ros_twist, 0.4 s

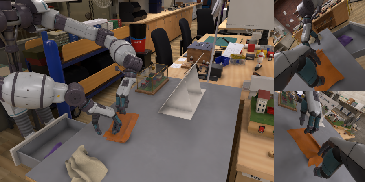R 765 -167 898, 0 -1 -100, 77 64 -1, 48, tips 21 24 153, 30 93 154, 6 93 154. L 757 23 920, 0 0 -100, -15 99 0, 47, tips 21 -24 153, 30 -92 155, 6 -91 155. Base. Camera 1278 -838 1506, -41 80 -44, 90 44 -3

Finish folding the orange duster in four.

right_twist: {linear: {x: -0.009, y: -0.013, z: 0.002}, angular: {x: 0.01, y: -0.01, z: 0.55}}
right_gripper: {position: 0.045}
right_thumb: {thumb_x: 0.000, thumb_y: 0.004, thumb_z: 0.000}
right_index: {index_x: 0.000, index_y: -0.004, index_z: 0.000}
right_middle: {middle_x: 0.000, middle_y: -0.003, middle_z: 0.000}
left_twist: {linear: {x: 0.003, y: -0.009, z: -0.039}, angular: {x: -0.01, y: 0.00, z: 0.09}}
left_gripper: {position: 0.046}
left_thumb: {thumb_x: 0.000, thumb_y: 0.000, thumb_z: 0.000}
left_index: {index_x: 0.000, index_y: 0.000, index_z: 0.000}
left_middle: {middle_x: 0.000, middle_y: 0.000, middle_z: 0.000}
cmd_vel: {linear: {x: 0.000, y: 0.000}, angular: {z: 0.000}}
